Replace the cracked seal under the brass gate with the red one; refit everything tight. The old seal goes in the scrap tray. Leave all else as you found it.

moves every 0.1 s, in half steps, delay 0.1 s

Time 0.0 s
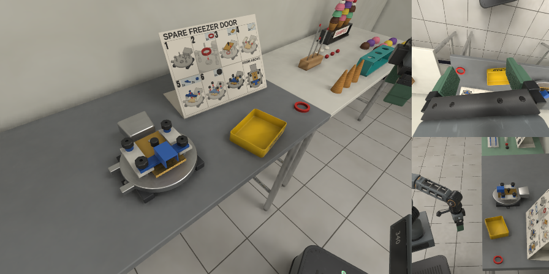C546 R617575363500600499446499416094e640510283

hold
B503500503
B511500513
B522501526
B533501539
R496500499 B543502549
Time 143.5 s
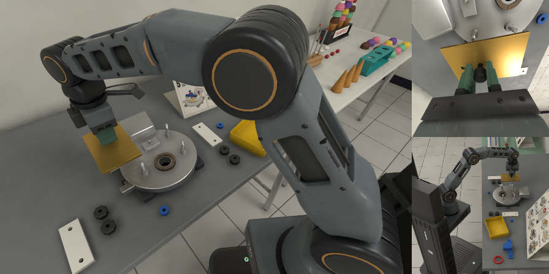C546 R439600343501600500562499422024e515529307

R419550468
R428560470
R436570476
R452576481
R469576489
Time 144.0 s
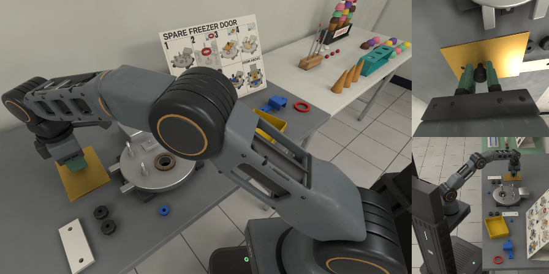C546 R419617335501600500562499422024e498547307

R486558496
R496536499
R502514499
hold
hold
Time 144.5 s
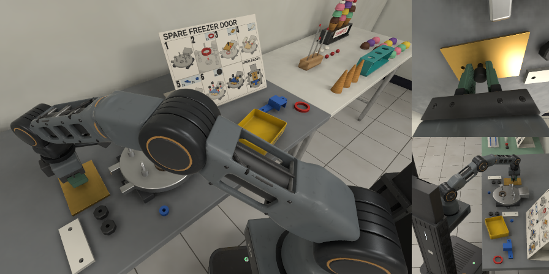C546 R416630333501600500562499422024e493556307

hold
hold
R501496502
R501498502
hold
hold
R502502499500500500515
R502500499500500500513
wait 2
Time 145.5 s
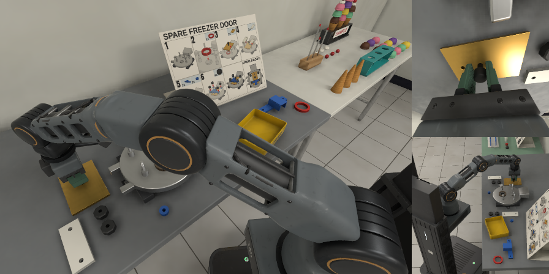C546 R416630334501600500562499422024e493556308

R500500500
R500496500500500500534
R500474500
R502450499500502500500
R515438502500518500500
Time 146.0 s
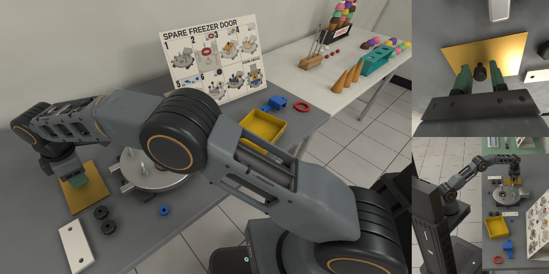C546 R416627334501600500562499422037e494555308

R535436506500534500500
R560440513500550500500
R580444515500560500500
R593452517500566500500
R598460518499568498500
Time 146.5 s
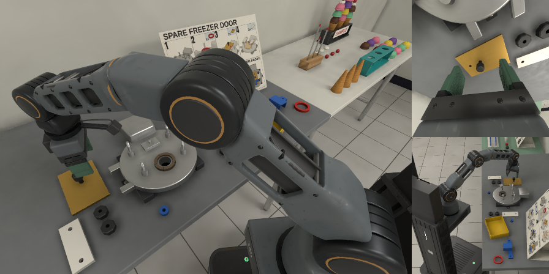C546 R428611336500600500531500405071e504538306

R602470519497568499500
R602478519499566498500
R605488520500566500500
R603502521500566500500
R598526520499568498500
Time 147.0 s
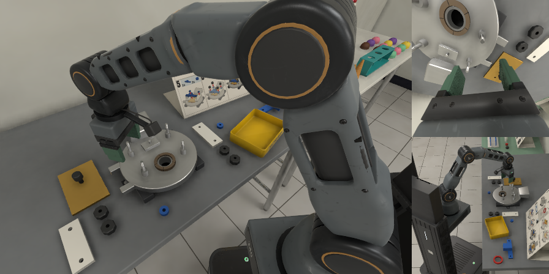C546 R455604341500600500470500405071e525521304

R585550518499566498500
R554572511499556498500
R526582504500544500500
R509568501500524500500
R503544501500508500460
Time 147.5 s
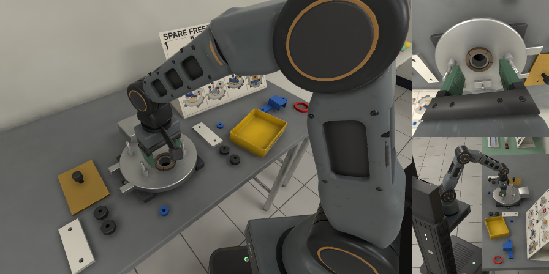C546 R473618345500600500424500435071e531519305

R500520500500502500460
R500506500500500500460
R500500500
R500500500500500500460
R498500501500500500490
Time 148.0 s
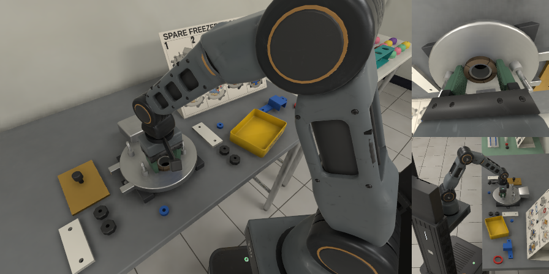C546 R474624345500600500422500438059e528520307

R498500501500500500490
R500500500500500500490
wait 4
R500472500
R503442501500498500500
R517418507500496500500
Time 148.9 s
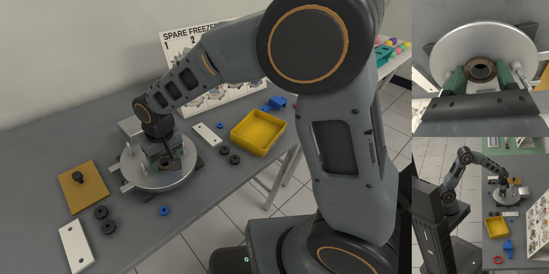C546 R474622345500600499421500438059e529520306

R533414517500494500500
R558426530500492500500
R578446541499492498500
R590472548499492498500
R595492550501492497500
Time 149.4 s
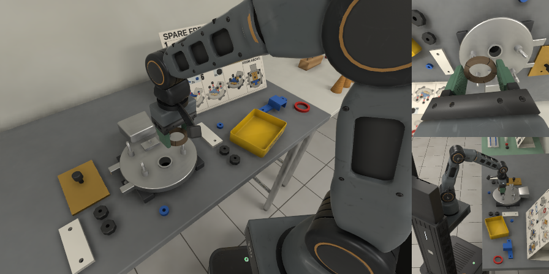C546 R485602351499600499425499434059e542514301

R597506550501492497500
R598514551501492497500
R596520552499494498500
R595526550500494500500
R595532550502492499500
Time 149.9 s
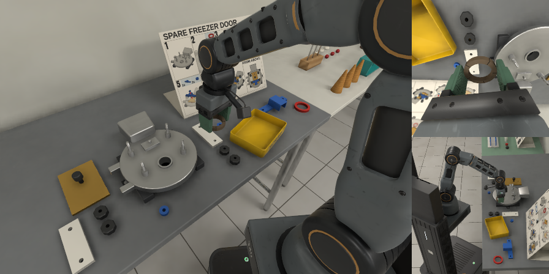C546 R511603365500600499430499428059e550512301

R595534550501492497500
R593536551501492497500
R591540549501492497500
R588542546501492497500
R578542541500494500500
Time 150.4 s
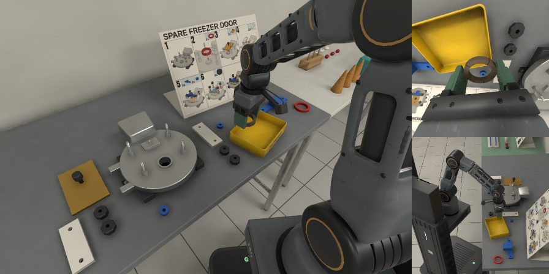C546 R536612378500600499436500423059e554515310

R553538528500496500500
R528532515
R511518507
hold
hold
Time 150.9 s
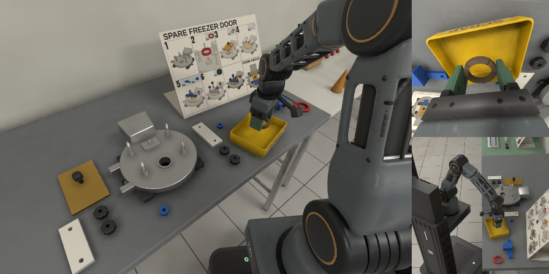C546 R548621384500600499438500421059e556518318

hold
hold
R499520498
R499538496
R499548496
R500548494500502500500
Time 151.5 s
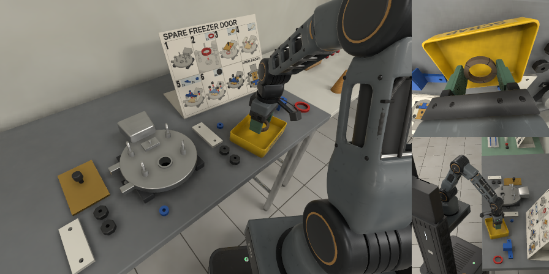C546 R548625384500600499438500421059e556519320

R499540496
R500528500
R500514500
hold
hold
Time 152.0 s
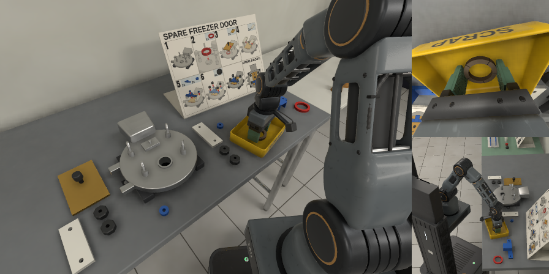C546 R548633383500600499438499422059e555522325

R500500500502500499515
R500500500502500499511
hold
R500498500
R500498500
R500496500
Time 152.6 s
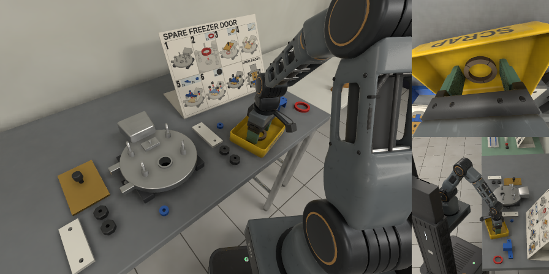C546 R548633383500600500438500422070e555522325

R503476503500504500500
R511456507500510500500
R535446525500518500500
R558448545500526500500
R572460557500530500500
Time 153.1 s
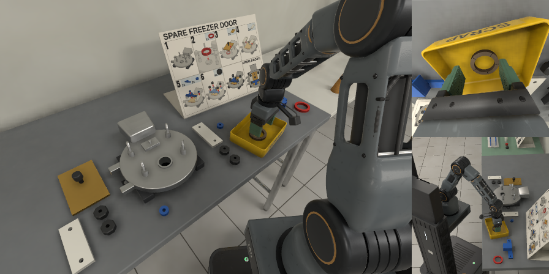C546 R551625386500600500432500427070e557520322

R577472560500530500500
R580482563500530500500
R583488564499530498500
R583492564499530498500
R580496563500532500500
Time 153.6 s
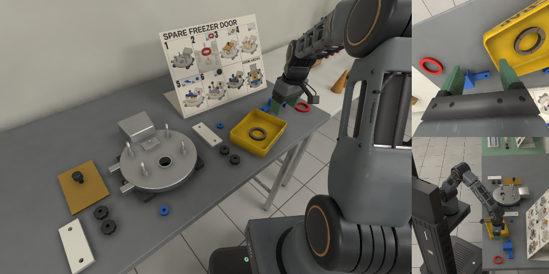C546 R572618403500600500414500449070e565525330

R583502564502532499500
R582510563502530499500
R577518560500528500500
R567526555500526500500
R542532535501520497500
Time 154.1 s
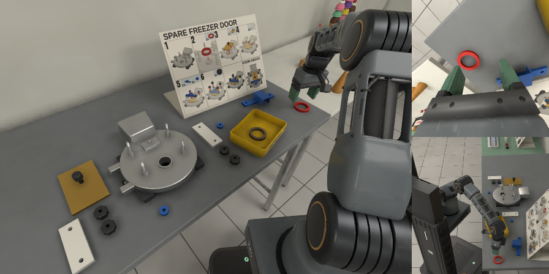C546 R594619420500600499403499475070e575539343

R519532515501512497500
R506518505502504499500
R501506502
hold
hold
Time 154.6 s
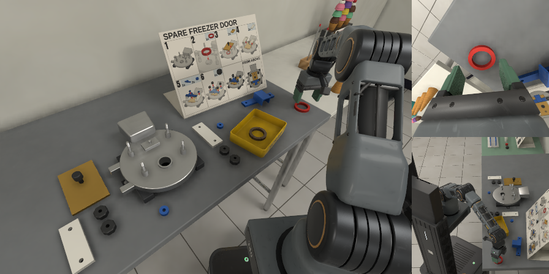C546 R600625425500600500401500485070e579546348

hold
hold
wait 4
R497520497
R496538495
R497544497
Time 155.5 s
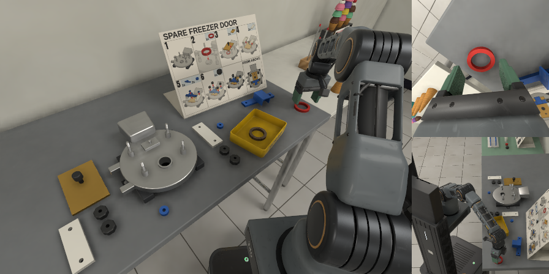C546 R599628424500600500401500485070e578546348

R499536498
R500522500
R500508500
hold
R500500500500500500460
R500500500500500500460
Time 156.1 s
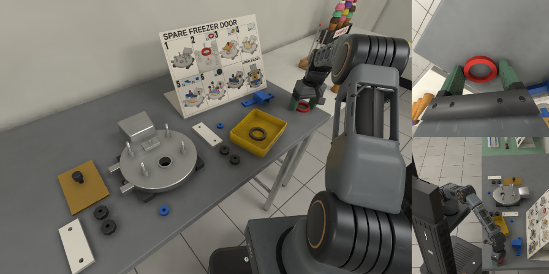C546 R599635424500600500401500485070e579549349

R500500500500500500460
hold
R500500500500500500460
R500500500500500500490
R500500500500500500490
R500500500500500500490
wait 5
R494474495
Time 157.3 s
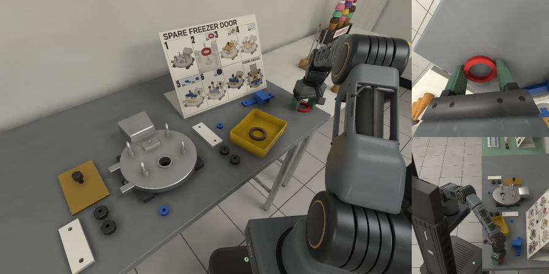C546 R599635424500600500401500485059e579549349

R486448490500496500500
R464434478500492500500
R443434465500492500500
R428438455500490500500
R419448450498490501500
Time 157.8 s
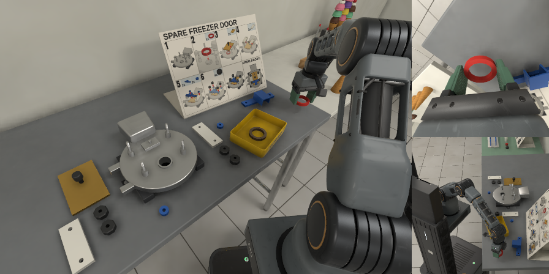C546 R592622420500600500402500481059e574538343

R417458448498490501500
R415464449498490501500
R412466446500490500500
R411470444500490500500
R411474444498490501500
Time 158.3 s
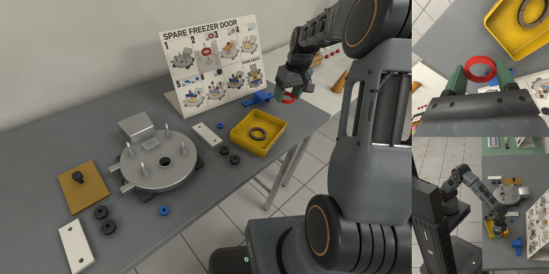C546 R570611406501600500404501472059e564524329

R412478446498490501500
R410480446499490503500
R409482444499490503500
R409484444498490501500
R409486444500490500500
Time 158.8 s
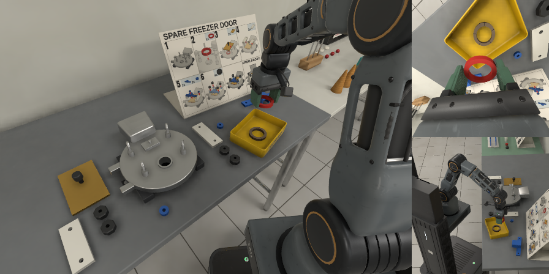C546 R546604391500600500407500463059e556516315

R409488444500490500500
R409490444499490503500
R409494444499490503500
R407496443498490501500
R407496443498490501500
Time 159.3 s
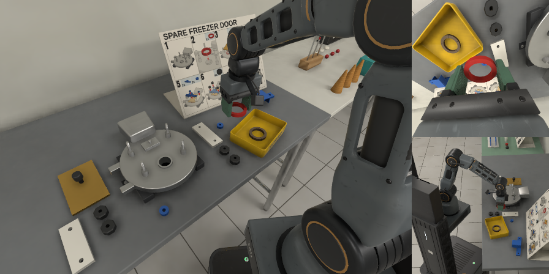C546 R522601376500600500411500455059e552513305

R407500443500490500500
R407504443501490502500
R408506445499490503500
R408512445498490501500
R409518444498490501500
